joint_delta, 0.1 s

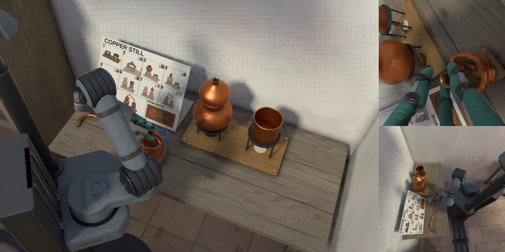R joints 2 -111 34 118 -64 72 -17, 310 273 900, 68 -11 -72, -51 -79 -36, 30. Torso joints 708. Base. Camera 171 -600 2121, 18 57 -80, 95 -30 1

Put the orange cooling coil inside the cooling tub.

R497502488502501510490491 B500500500
